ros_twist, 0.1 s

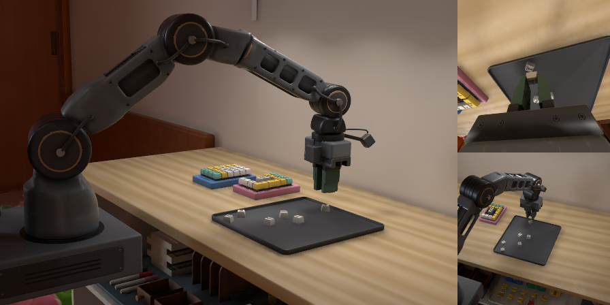R 596 -161 66, 1 0 -100, -7 -100 0, 17. Base. Camera -307 -1103 407, 55 81 -21, 83 -56 2

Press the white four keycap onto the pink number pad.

twist: {linear: {x: -0.012, y: 0.270, z: 0.018}, angular: {x: 0.08, y: 0.02, z: -1.51}}
gripper: {position: 0.014}
cmd_vel: {linear: {x: 0.000, y: 0.000}, angular: {z: 0.00}}
